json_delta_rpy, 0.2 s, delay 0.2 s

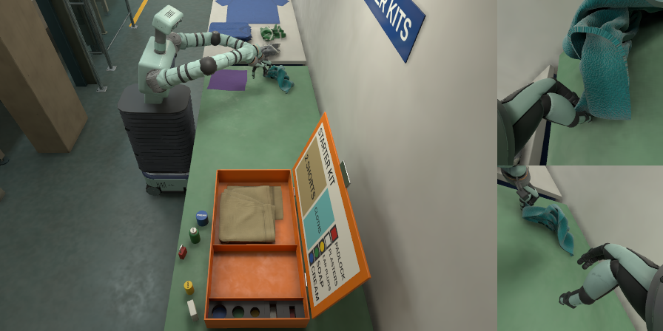R 659 0 183, 0 1 -100, 90 43 0, 60, tips 13 3 104, 18 75 105, 4 75 105. L 729 319 13, 0 0 -100, -93 -36 0, 0, tips 12 -29 105, 18 -43 106, 3 -41 106. Base. Camera 583 -1696 1238, 1 67 -74, 100 0 0

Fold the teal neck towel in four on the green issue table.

{"left": {"position": {"x": 0.7, "y": -0.3, "z": 0.0}}}
